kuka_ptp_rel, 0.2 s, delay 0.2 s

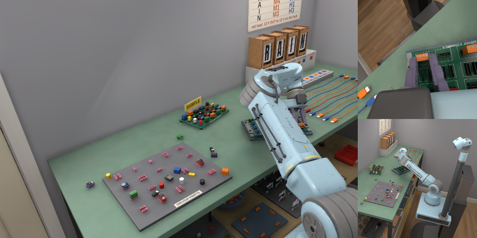R joints 19 70 -66 64 -31 147 73, 401 -393 43, -62 39 -68, 53 85 0, 20. Torso joints 436. Base. Camera -110 469 577, 75 -47 -47, -57 -82 -8

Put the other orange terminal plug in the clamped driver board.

PTP_REL {A1 -0.02, A2 0.01, A3 -0.03, A4 0.01, A5 0.05, A6 -0.03, A7 0.03}
GRIP(34.6)
